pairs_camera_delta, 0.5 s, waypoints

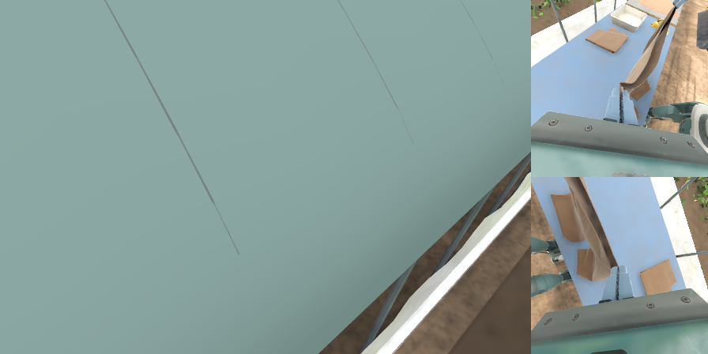R 57 -372 1414, 50 71 49, 48 25 -84, 2. L 345 -472 1609, -43 89 -15, -85 -35 39, 3. Base. Camera 1065, 2 -75 -66

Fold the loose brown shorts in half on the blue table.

R: position x=-31 y=-70 z=-14 rotation rx=+5.0 ry=+0.2 rz=-2.1 grip=-2 | L: position x=-27 y=-47 z=-5 rotation rx=-0.5 ry=+3.9 rz=+3.6 grip=-3 | base forward=+0 left=+0 turn_left=+0.0
